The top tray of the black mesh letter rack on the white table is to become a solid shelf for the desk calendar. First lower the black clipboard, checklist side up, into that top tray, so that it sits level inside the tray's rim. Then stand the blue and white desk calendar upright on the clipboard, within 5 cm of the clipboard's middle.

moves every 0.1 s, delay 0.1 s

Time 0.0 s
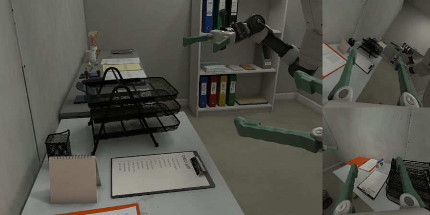C521 R532543519430507429429496570124e650572557 L544541363452507588579460546124e646562269

hold
R500497500e504494503 L500497500e500495498
R500490500e509482508 L500490500e501486496
R500481500500500501500e511471510 L501481500500500501500e501476495
R501475500e510466510 L500474500e501470495
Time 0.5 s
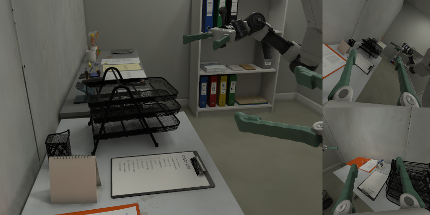C521 R532538519430506429429495570124e653565560 L544536363453507588579461546124e646557267

R501472500e509466510 L500472500e500469496
R500475500e507469508 L500474500e501471497
R500478500e506472506 L500478500e502474499
R500480500e505473505 L500480500e503475500
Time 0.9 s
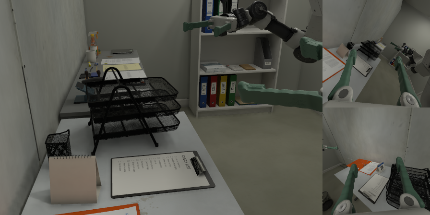C521 R532527519430506429429495570124e656551564 L544524363453507588580461546124e646544266

R500481500e506472505 L500481500e503474500
R500483500e507470506 L500484500e504474500
R500490500e508471506 L500491500e506475501
R500499501500500499500e507481505 L500499500500500499500e504485500
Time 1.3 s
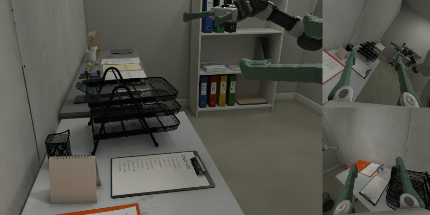C521 R532520518430506429428495570124e659539566 L544517363453507588580461546124e648533266

Re503492503 L500503500
R500502500
hold
hold
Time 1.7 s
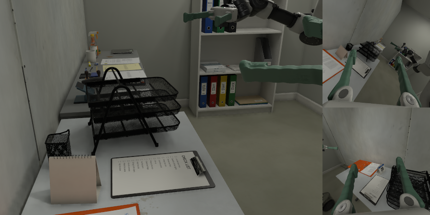C521 R532521519430507429428496570124e659537567 L544519363453507588579460546124e649532266

R497503497503499499460
R494509493506498498460
R491514489509497497460
R489520486512496496460
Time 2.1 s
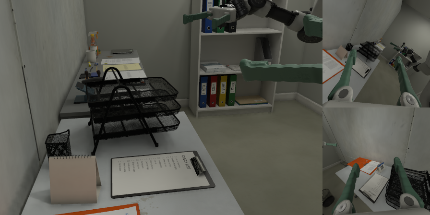C521 R530524516432514428426492567098e656533570 L544518363453507588579460546124e649532266

R487524483514495495460
R485526481516495494472
R485526480517495494500
R486526480517495494500
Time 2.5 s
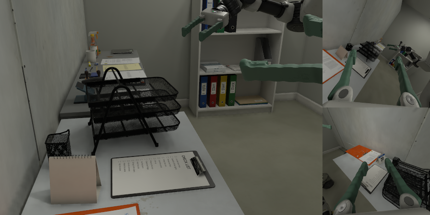C521 R524535507440536428420484558056e643521578 L544518363453507588579460546124e649532266

R488526481516495495500
R489524483515495495500
R493518488512497496500
R496510493508498498500
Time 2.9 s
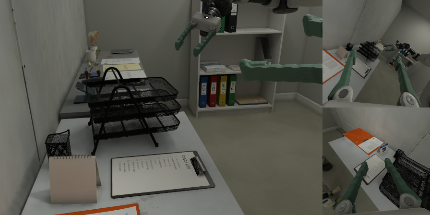C521 R519546500448555434415478548056e628503583 L544518363453507588579460546124e649532266

R498507494505499498500
R498506495504499498500
R498506496504499499500
R498507497504499499500
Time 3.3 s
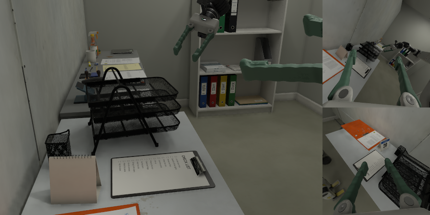C521 R518549498451561438414476545056e622494584 L544518363453507588579460546124e649532266

R498507497504499499500e490505497
R498507495504498498500e488515495
R498511492507497497500e480529489
R497515489509497497500e474539483
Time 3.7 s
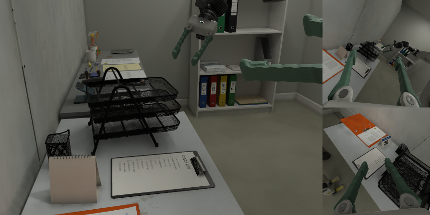C521 R518553496454567441412476541056e616500581 L544518363453507588579460546124e649532266

R496516487510497497500
R497519487512496495500
R498520485514495495500
R499523483515495495500
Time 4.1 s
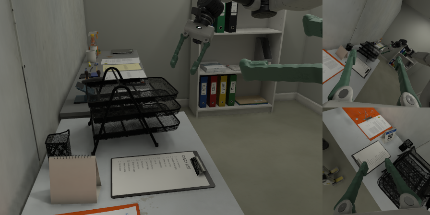C521 R516561490462578451408475531056e602513572 L544518363453507588579460546124e649532266

R500525482517495494500e455509470
R501524483517495494500e456499471
R501521485515496495500e462494475
R503520486513496496500e466488478
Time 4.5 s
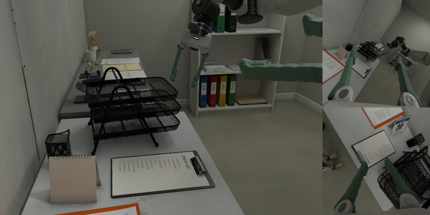C521 R517571482471590468405476518056e584514560 L544518363453507588579460546124e649531266

R504519486513496496500e467481479
R505518486513496495500e466477476 L500499500
R506520486513496495500e466476473
R508522485514495495500e466476468
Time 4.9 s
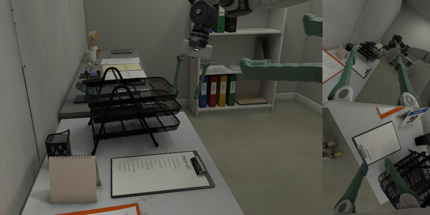C521 R519580476479596484402480507056e570505549 L544518363453507588579460546124e648532266

R509522485514495495500e465476460
R511522483515495494500e465477452
R512525483516495494500e466480444
R512526483517495494500e469484437
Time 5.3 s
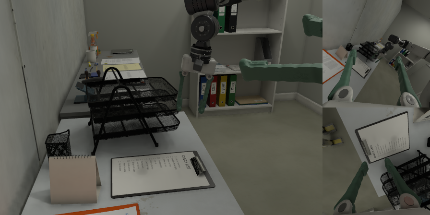C521 R523590469487599505401487496056e555495529 L544518363453507588579460546124e648532266

R513528483517495494500e475490432
R513532485516495495500e481495430
R512538488515495495500e488500430
R508543495511496496500e494506443
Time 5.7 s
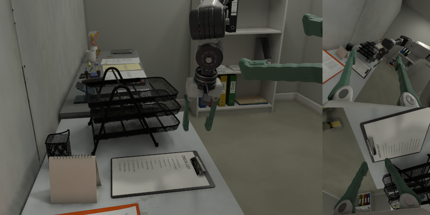C521 R528602463493596526401496487056e548493507 L544518363453507588579460546124e648531266

R503543500506497499500e500514464
R501541506502499500500e504522485
R500537508
R500528507
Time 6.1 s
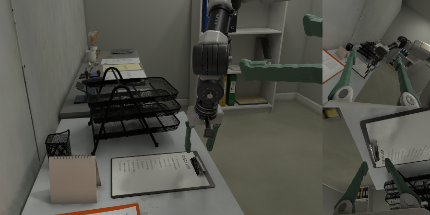C521 R529622464495594534401500484056e548501488 L544518363453507588579460546124e649531266

R500519504
R499508501
R500503500
hold
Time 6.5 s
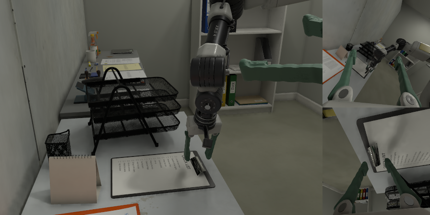C521 R529628465494594534401500484056e549505488 L544518363453507588579460546124e649531266

hold
hold
R501502500
R501504501
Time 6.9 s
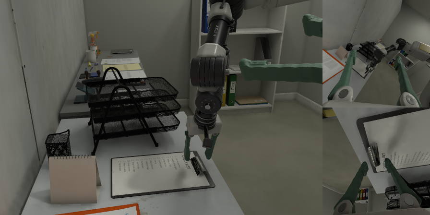C521 R529628465494594534401500484056e549505489 L544518363453507588579460546124e649531266

R501506501
R500506501
R501506501500499499500
R501505502
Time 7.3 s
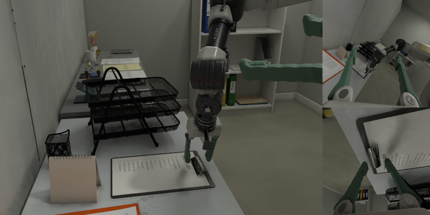C521 R529630466495594534401500484056e550507488 L544518363453507588579460546124e649531266

R501505501
R500505501
R500506501
R500506501
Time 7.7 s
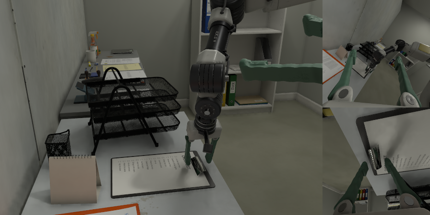C521 R530633466495594534401501484056e550508488 L544518363453507588579460546124e649531266

R500506500
R500505500
R501505500
R500506500
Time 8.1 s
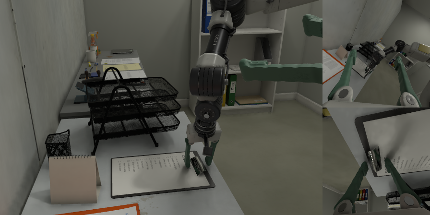C521 R530635466495594534401501483056e551510487 L544518363453507588579460546124e649531266

R500506500
R500500500
hold
hold
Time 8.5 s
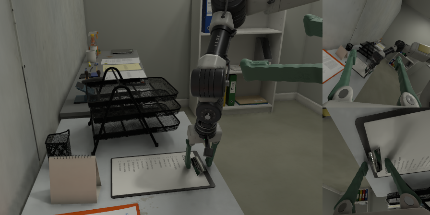C521 R530636466495594534401500483056e551510487 L544518363453507588579460546124e649531266

hold
hold
hold
R500500500500500500460
R500500500500500500460
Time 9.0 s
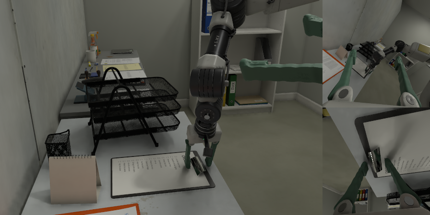C521 R530635466495594534401500483056e551510487 L544518363453507588579460546124e649531266

R500500500500500500460
R500500500500500500460
R500500500500500500461
hold
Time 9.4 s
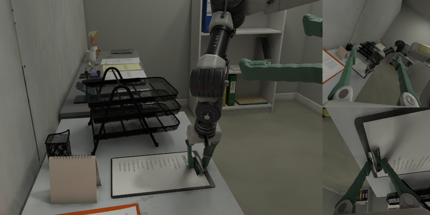C521 R530636466495594534401500483030e551510487 L544518363453507588579460546124e649531266

hold
hold
R500498500
R500492498
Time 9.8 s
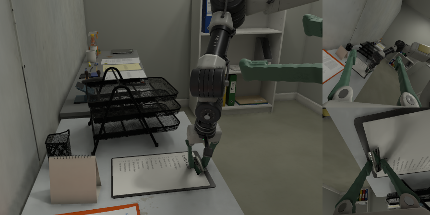C521 R530635466495594534401500483029e551510488 L544518363453507588579460546124e649531266

R500484496
R502474494500500502500
R503464493
R503456491
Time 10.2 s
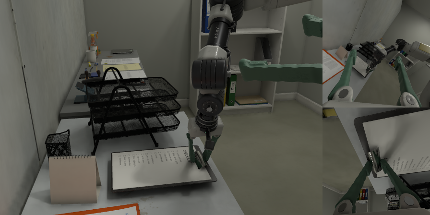C521 R531625464494594534401499483029e549503489 L544518363453507588579460546124e649531266

R503452490500500501500e493464502
R504450489500500502500e493452494
R504448488e496447490
R504448489500501501500e499449490
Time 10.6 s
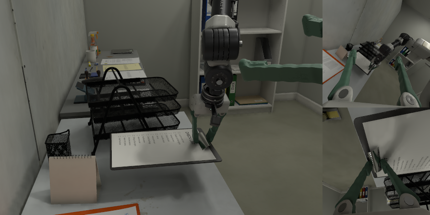C521 R532603460492594533401498483029e546484488 L544518363453507588579460546124e649531266

R504450489500501501500e502446488
R504457491500500501500e505449487
R502463493500500502500e505463492
R501473494e504477498
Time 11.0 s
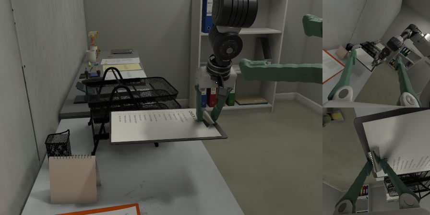C521 R534584456491594533401496484029e548464484 L544518363453507588579460546124e649531266

R502483497
R499490498
hold
hold
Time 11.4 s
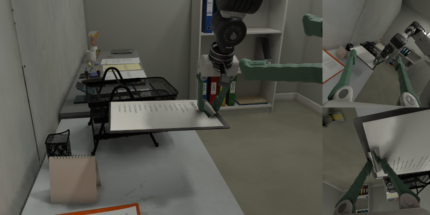C521 R534580455491594533401497484029e548461484 L544518363453507588579460546124e649531266

R500499499
R500499499500500502500
R500499500
R501497503
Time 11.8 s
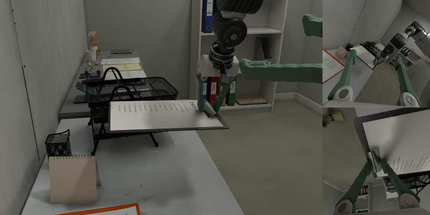C521 R534580455490594533401496484029e548461484 L544518363453507588579460546124e649531266

R502494510499500501500
R504489518499499502500
R505483528
R506479537
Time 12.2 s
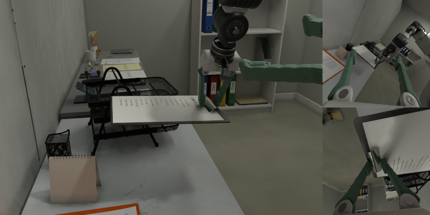C521 R536575462489594532402494483029e549457492 L544518363453507588579460546124e649531266

R507476543500499500500
R507476546e513478545
R507478548501499500500e516480545
R508481550501499500500e519484549
